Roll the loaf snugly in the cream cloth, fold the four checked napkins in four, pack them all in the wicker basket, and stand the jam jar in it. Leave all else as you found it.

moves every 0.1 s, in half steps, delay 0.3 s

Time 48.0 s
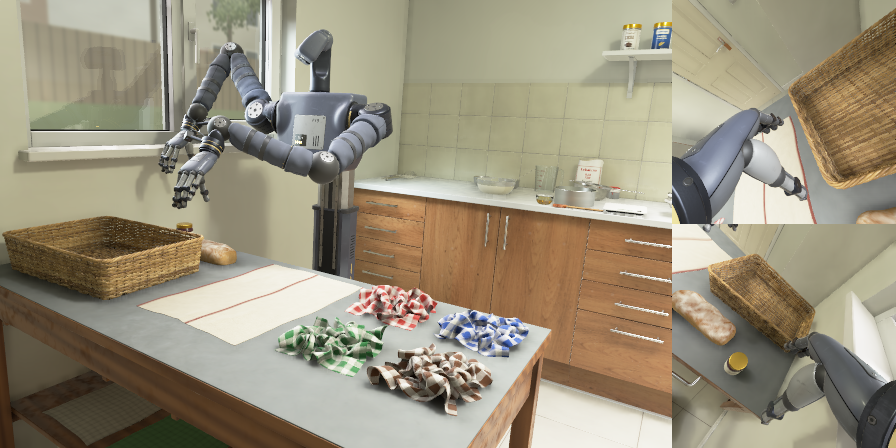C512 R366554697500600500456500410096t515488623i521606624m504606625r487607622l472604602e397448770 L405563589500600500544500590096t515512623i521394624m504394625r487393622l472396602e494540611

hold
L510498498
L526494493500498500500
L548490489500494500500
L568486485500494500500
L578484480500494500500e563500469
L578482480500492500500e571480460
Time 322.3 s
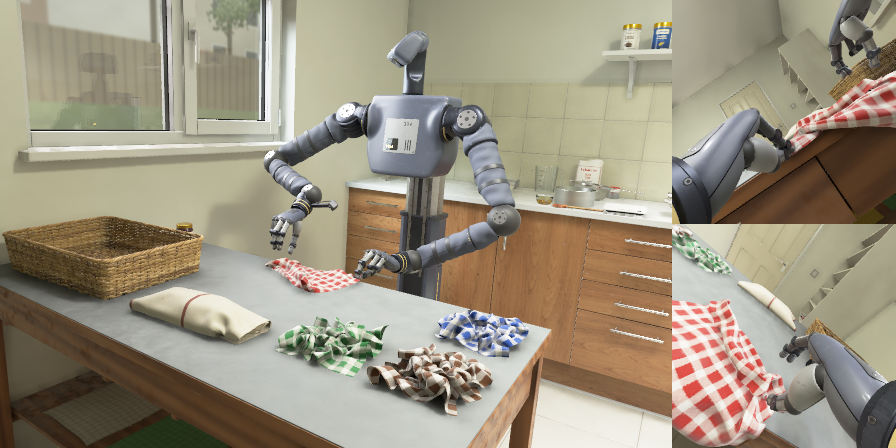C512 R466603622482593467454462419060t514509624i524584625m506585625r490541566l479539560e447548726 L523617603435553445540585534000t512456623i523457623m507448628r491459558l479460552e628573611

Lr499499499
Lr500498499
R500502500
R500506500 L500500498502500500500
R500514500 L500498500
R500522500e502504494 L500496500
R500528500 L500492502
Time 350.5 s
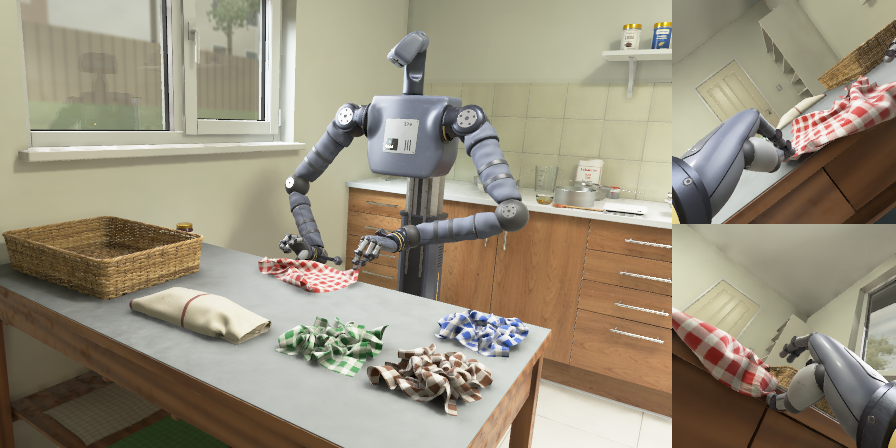C512 R467614638452526416487403477060t515509624i524584625m506584625r490540567l479539559e467569733 L521609603446571455554570547000t512455622i522458623m507447628r490457556l478458551e632568606

R500492500
hold
hold
hold
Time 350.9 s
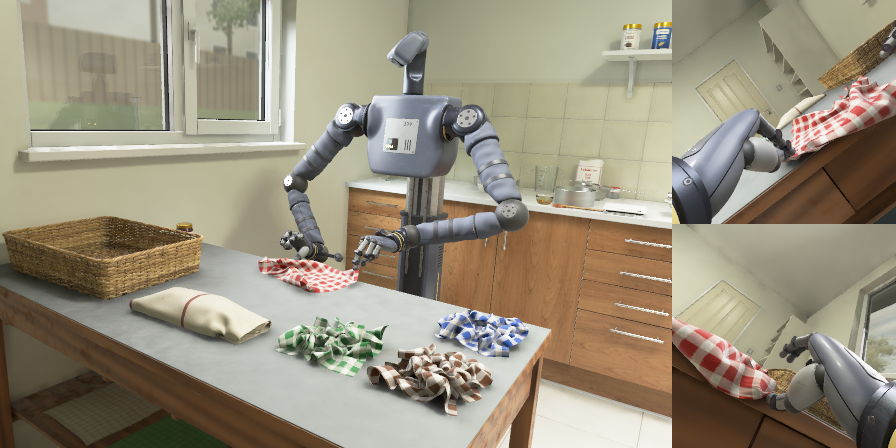C512 R467612638452526416487403477060t515509624i524584625m506584625r490540567l479539559e465568733 L521609603446571455554570547000t512455622i522458623m507447628r490457556l478458551e632568606

R502500498
R504500498
R506500496
R506500496500498498500t500504500i500496500m500496500
R506502496t500505500i500495500m500495500
R504504498t500505500i500495500m500495500
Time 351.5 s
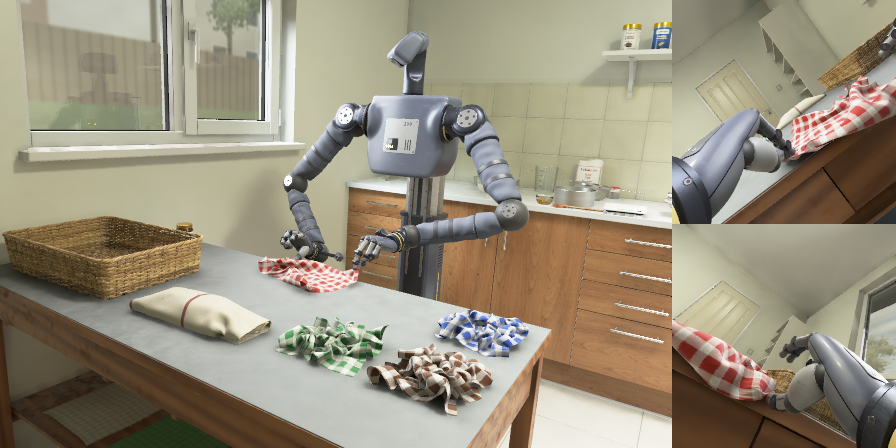C512 R468611638452526416487403477060t515509624i524584625m506584625r490540567l479539559e466568733 L521609603446571455554570547000t512455622i522458623m507447628r490457556l478458551e632568606

R504504500502500500500t500504500i500495500m500495500
R502504502504500498500t500504500i500495500m500495500
R502506502t500504500i500495500m500495500
R500506500502500498500t500504500i500495500m500495500
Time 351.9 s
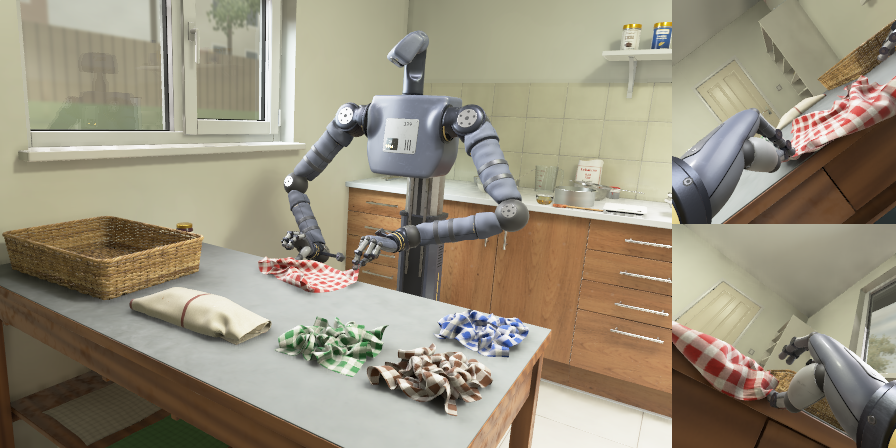C512 R469612637453526416487404477051t515513624i524580625m506580626r490540567l479539559e466569733 L521609603446571455554570547000t512455622i522458623m507447628r490457556l478458551e632568606

R500506500502500498500t500504500i500495500m500495500
R500504502504500498500t500504500i500495500m500495500
R502506502t500504500i500495500m500495500
R502506502502500500500t500505500i500495500m500495500
